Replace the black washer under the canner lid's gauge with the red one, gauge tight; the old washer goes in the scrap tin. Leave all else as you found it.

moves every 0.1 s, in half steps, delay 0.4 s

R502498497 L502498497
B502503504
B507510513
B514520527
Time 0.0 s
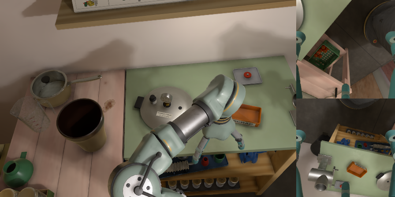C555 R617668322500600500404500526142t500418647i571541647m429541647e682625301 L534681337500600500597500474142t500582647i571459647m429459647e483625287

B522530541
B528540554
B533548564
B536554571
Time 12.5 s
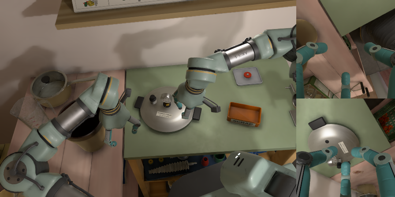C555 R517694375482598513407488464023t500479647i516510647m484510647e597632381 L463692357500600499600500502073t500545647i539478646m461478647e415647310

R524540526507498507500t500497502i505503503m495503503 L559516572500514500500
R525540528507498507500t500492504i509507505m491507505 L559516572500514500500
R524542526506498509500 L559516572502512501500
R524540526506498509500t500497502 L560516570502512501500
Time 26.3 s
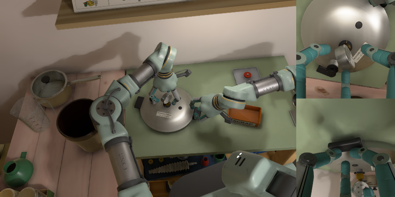C555 R531731395455583534415472455018t500483646i515508646m485509647e626671383 L500716404500600500572500431061t500539647i533481647m467481646e458656348

L501506498501462498500
L499510497500472500500t500496500i496502500m503502500
Rt500492503i502501501 L498518499t500495500i495503500m504502500
L499522497500492500500t500495500m504502500
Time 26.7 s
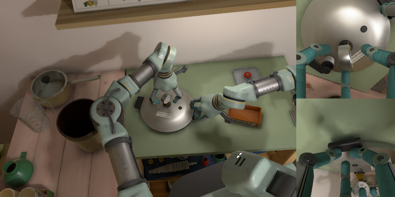C555 R531731395455583534415472455018t500483646i515508646m485509647e626671383 L500716404500600500588500452061t500539647i533481647m467481646e458657348

L499526497t500495500i495503500m504502500
L499526497t500495500i495503500m504502500
L498526499t500495500m504502500
L498524499t500495500i495503500m504502500
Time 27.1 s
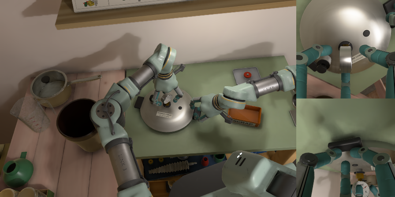C555 R531731395455583534415472455019t500483647i516509647m485509647e626671383 L500718404500600499594500466052t500534647i529483647m470483646e458660349

L498520499t500495500i495503500m504502500
L499514497t500495500m504502500
Rt500491502i501501501 L499508497t500495500i495503500m504502500
Lt500495500i495503500m504502500
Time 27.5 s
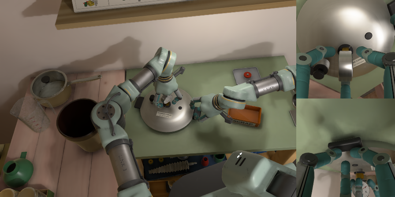C555 R531731395455583534415472455019t500483647i516509647m485509647e626671383 L500723404500600500594500466041t500528647i524486647m474485646e457663349

Lt500495500i495503500m504502500
Ri502500501 Lt500495500i495503500m504503500
Lt500495500i495503500m504503500
Lt500495500i497502500m504503500
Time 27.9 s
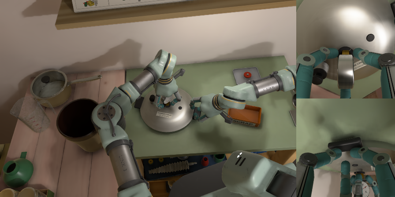C555 R531731395455583534415472455019t500483646i515509647m485509647e626671383 L500725404500600500594500466029t500522647i518489647m479487646e457664349

Lt500500499i500501499m504502500
L499498497500498500500t500501499m504502500
Rt500492504 L499500497500490500500m504502500
Rt500493504 L499498497500476500500m502501500
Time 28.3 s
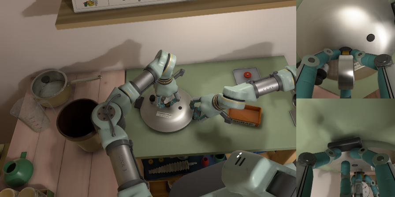C555 R531731395455583534415472455019t500483646i515509647m485509647e626671383 L500725404500600500594500466021t500518647i515491648m483490646e457664349

L501498498500442500500t500488495i484509492m514508492
L501498498500406500500t500477487i470517479m527516479
L500498500500374500500t500473484i466519473m531519474
Ri502499501 L500496500502354501500t500479489i471515480m525516481
